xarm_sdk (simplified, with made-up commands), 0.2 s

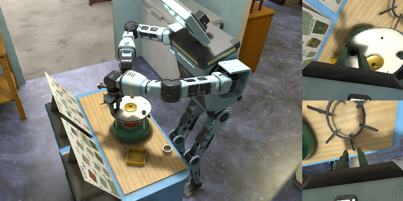R 393 -259 103, 0 0 -100, 0 -100 0, 28. L 573 1 206, 0 -1 -100, -92 -39 1, 31. Base. Camera 937 1118 1247, -36 -68 -64, -89 45 2
right.set_servo_cartesian([392.7, -258.6, 103.0, 180.0, -0.1, -0.1])
right.set_gripper_position(216)
left.set_servo_cartesian([573.2, 1.3, 205.6, 179.6, -0.2, -66.9])
left.set_gripper_position(241)
base.move(0.0, 0.0, 0.0)

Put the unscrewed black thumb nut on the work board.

right.set_servo_cartesian([392.6, -258.6, 103.3, 180.0, -0.2, -0.1])
left.set_servo_cartesian([573.0, 1.3, 205.6, 179.7, -0.2, -73.6])
left.set_gripper_position(288)
